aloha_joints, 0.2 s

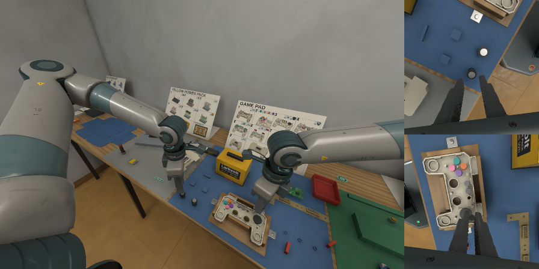R joints 108 23 -106 127 -82 73 -144, 435 -58 81, -1 -1 -100, 90 -43 0, 11. L joints 121 49 -123 140 96 -69 20, 408 236 80, 0 0 -100, -90 -44 0, 31. Torso joints 603. Base. Camera 137 34 545, 77 31 -56, 38 -93 0
[2.111, 0.859, -2.154, 2.445, 1.673, -1.212, 0.350, 0.25, 1.888, 0.409, -1.854, 2.223, -1.423, 1.281, -2.512, 0.09, 0.603, 0.000, 0.000, 0.000]

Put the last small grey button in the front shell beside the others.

[2.110, 0.858, -2.154, 2.445, 1.674, -1.212, 0.350, 0.25, 1.855, 0.333, -1.862, 2.181, -1.461, 1.263, -2.498, 0.07, 0.603, 0.000, 0.000, 0.000]
